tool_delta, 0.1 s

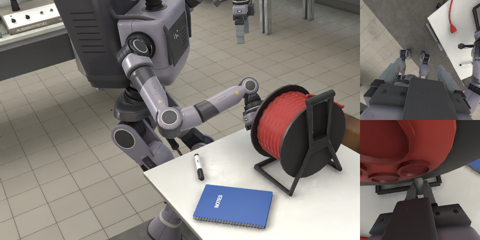R 192 866 1241, 23 77 -60, -87 -11 -48, 20. L 162 609 1607, 0 100 0, -28 0 -96, 94. Camera 1681, -6 51 86, 99 12 0

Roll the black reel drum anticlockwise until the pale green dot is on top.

R504523494486499489497 L500500500
